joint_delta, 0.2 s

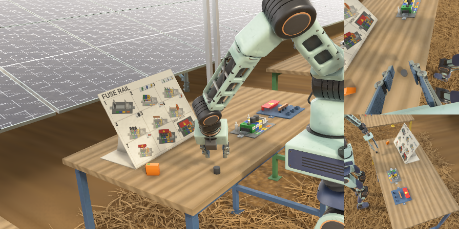R joints -95 49 -52 128 -5 33 -67, 363 127 931, 34 -57 -75, -86 -51 0, 46. Torso joints 406. Base. Camera -370 1098 1491, 65 -69 -32, -74 -66 -8

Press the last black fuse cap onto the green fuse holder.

R506503507500503493500500
